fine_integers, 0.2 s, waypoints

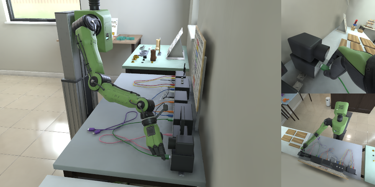R 609 -520 50, 34 9 -93, 25 -97 0, 6, tips 16 33 124, 15 63 125, 7 45 62, -10 44 55. Base. Camera 753 -1253 663, -29 87 -41, 95 32 0
60919,-52022,5020,-30213,-3810,-5545,614,1565,3282,12386,1524,6260,12512,662,4532,6242,-1030,4378,5530,0,0,0

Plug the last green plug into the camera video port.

61136,-51886,4921,-30153,-3686,-6100,0,1765,4882,11886,1824,4560,11912,659,4541,6270,-1029,4386,5532,0,0,0
